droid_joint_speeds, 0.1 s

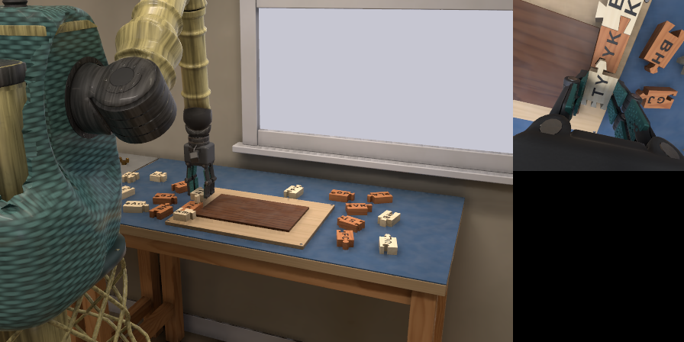R joints 128 -9 9 113 -4 -14 22, 645 -91 64, 0 0 -100, 10 99 0, 43. Torso joints 718. Base. Camera -841 -752 678, 90 29 -33, 30 -95 -1

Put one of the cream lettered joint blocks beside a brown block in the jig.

[-0.02, -0.02, 0.01, 0.00, 0.01, 0.02, 0.01, 0.70, 0.000, 0.000, 0.000, 0.00]
